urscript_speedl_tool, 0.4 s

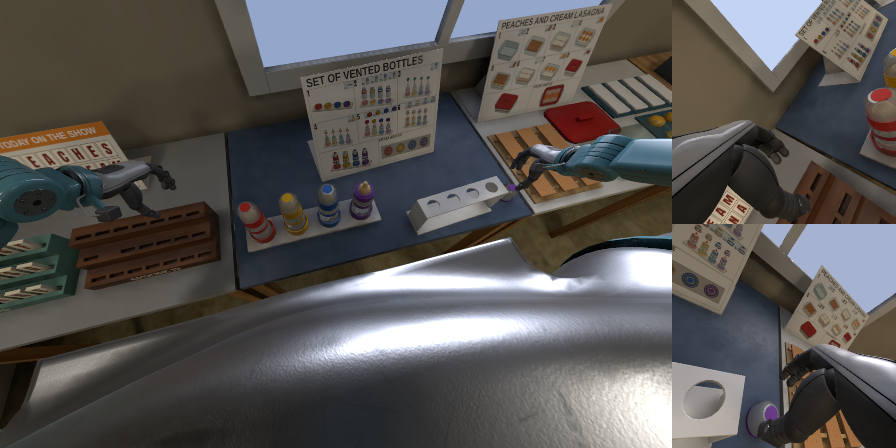R 526 542 404, 0 100 0, 23 0 97, 62, tips 15 8 124, 22 85 126, 4 85 126. L -392 444 267, 0 100 0, -10 0 -99, 58, tips 15 -10 124, 22 -83 125, 4 -83 125. Base. Camera 647, 0 91 42, 100 0 0

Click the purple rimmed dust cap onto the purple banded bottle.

speedl(in_tool([-0.047, 0.011, 0.088, 0.00, 0.00, 0.07]), a=5) # right
rq_move(91) # right
set_thumb([0.000, 0.000, 0.000]) # right
set_index([0.000, 0.000, 0.000]) # right
set_middle([0.000, 0.000, 0.000]) # right
speedl(in_tool([0.000, 0.000, 0.000, 0.00, 0.00, 0.00]), a=5) # left
rq_move(100) # left
set_thumb([0.000, 0.000, 0.000]) # left
set_index([0.000, 0.000, 0.000]) # left
set_middle([0.000, 0.000, 0.000]) # left
set_base([0.000, 0.000, 0.000])
